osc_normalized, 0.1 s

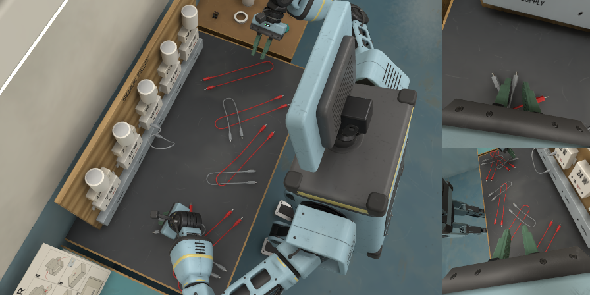R 400 -309 280, 4 62 -78, 100 -7 0, 24. L 497 306 42, 51 -3 -86, -6 -100 0, 24. Base. Camera 219 489 1446, 13 -34 -93, -92 -39 1

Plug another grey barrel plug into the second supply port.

[0.000, 0.000, 0.000, 0.000, 0.000, 0.000, 0.56, 0.012, 0.000, -0.049, 0.000, 0.000, 0.000, 0.56, 0.000, 0.000, 0.000]
